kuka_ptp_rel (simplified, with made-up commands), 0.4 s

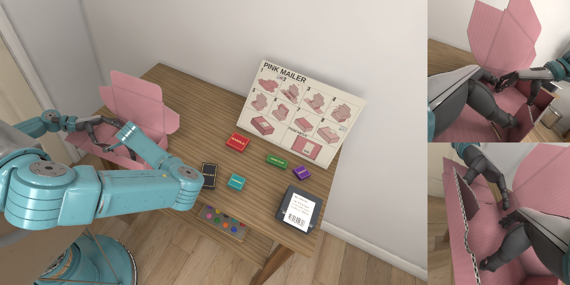R joints 59 34 -85 107 32 -51 39, 442 -46 16, 3 1 -100, 72 69 3, 96, tips 15 -8 123, 21 104 125, 3 103 126. L joints 6 17 -17 92 95 -44 -11, 425 43 46, -13 -94 -33, -98 18 -12, 96, tips 16 8 123, 21 -102 125, 4 -105 125. Torso joints 320. Base. Camera -13 -574 841, 60 24 -76, 46 -88 8

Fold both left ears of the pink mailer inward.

R: GRIP(95.8)
R: SET_middle({middle_x 0.4, middle_y 2.6, middle_z -0.3})
L: PTP_REL {A1 0.05, A2 0.21, A3 0.26, A4 -0.10, A5 0.33, A6 -0.27, A7 -0.15}
L: GRIP(92.0)
L: SET_thumb({thumb_x 0.7, thumb_y -6.6, thumb_z 1.3})
L: SET_index({index_x -0.5, index_y 3.4, index_z 1.1})
L: SET_middle({middle_x -0.1, middle_y 2.8, middle_z -0.6})
